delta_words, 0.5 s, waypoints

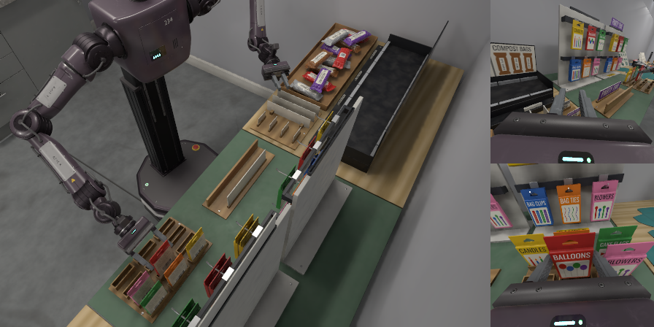R -267 1037 404, 76 42 -50, -55 0 -84, 76. L 150 974 1093, 28 6 -96, -96 0 -28, 26. Base. Camera 1153, 0 81 59, 100 0 0

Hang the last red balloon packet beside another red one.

R right 111 up 111 away 120 tipaway 0 close 2 L away 1 B500500500
